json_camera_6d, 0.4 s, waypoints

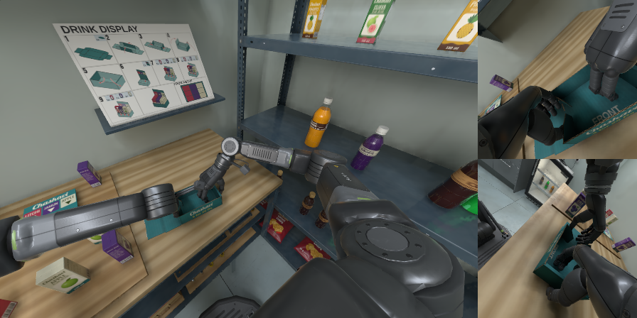R -102 147 641, -2 75 66, -82 37 -45, 44, tips 15 17 124, 23 78 125, 6 75 125, -10 40 66, -22 39 59. L -230 182 572, -2 75 66, 53 56 -63, 31, tips 14 -24 124, 21 -75 125, 4 -65 126, -12 -67 122, -28 -69 110. Base. Head -34 40. Camera 550, 2 -75 -66
{"right": {"position": [-0.102, 0.147, 0.641], "rotation": [0.578, 0.546, -0.607, -0.816, 0.366, -0.448], "gripper": 0.044, "thumb": [0.015, 0.017, 0.124], "index": [0.023, 0.078, 0.125], "middle": [0.006, 0.075, 0.125], "ring": [-0.010, 0.040, 0.066], "little": [-0.022, 0.039, 0.059]}, "left": {"position": [-0.230, 0.182, 0.572], "rotation": [0.846, -0.341, 0.411, 0.533, 0.562, -0.632], "gripper": 0.031, "thumb": [0.014, -0.024, 0.124], "index": [0.021, -0.075, 0.125], "middle": [0.004, -0.065, 0.126], "ring": [-0.012, -0.067, 0.122], "little": [-0.028, -0.069, 0.110]}, "base": [0.000, 0.000, 0.000], "head": [-0.591, 0.692]}

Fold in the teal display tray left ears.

{"right": {"position": [-0.101, 0.151, 0.645], "rotation": [0.576, 0.542, -0.612, -0.817, 0.374, -0.438], "gripper": 0.045, "thumb": [0.015, 0.017, 0.124], "index": [0.023, 0.078, 0.126], "middle": [0.006, 0.077, 0.126], "ring": [-0.010, 0.040, 0.066], "little": [-0.021, 0.040, 0.059]}, "left": {"position": [-0.204, 0.170, 0.584], "rotation": [0.846, -0.341, 0.409, 0.532, 0.562, -0.633], "gripper": 0.043, "thumb": [0.015, -0.018, 0.124], "index": [0.021, -0.076, 0.125], "middle": [0.004, -0.077, 0.125], "ring": [-0.012, -0.078, 0.122], "little": [-0.028, -0.080, 0.109]}, "base": [0.000, 0.000, 0.000], "head": [-0.590, 0.692]}
